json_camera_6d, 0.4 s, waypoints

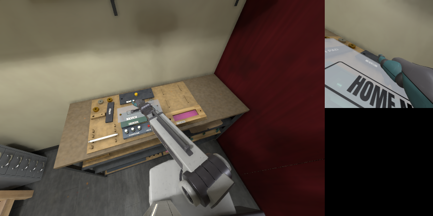R -218 0 942, -30 46 84, -29 -88 38, 0, tips 54 100 78, 21 30 62, 5 27 57, -11 25 50, -26 27 50. Base. Camera 1658, 0 -60 -80
{"arm": {"position": [-0.218, 0.000, 0.942], "rotation": [-0.911, 0.125, -0.393, -0.285, -0.879, 0.382], "gripper": 0.000, "thumb": [0.054, 0.100, 0.078], "index": [0.021, 0.030, 0.062], "middle": [0.005, 0.027, 0.057], "ring": [-0.011, 0.025, 0.050], "little": [-0.026, 0.027, 0.050]}, "base": [0.000, 0.000, 0.000]}

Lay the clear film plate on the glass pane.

{"arm": {"position": [-0.218, 0.003, 0.947], "rotation": [-0.912, 0.125, -0.391, -0.286, -0.878, 0.385], "gripper": 0.000, "thumb": [0.055, 0.100, 0.078], "index": [0.022, 0.033, 0.058], "middle": [0.005, 0.031, 0.054], "ring": [-0.011, 0.028, 0.046], "little": [-0.027, 0.028, 0.045]}, "base": [0.000, 0.000, 0.000]}
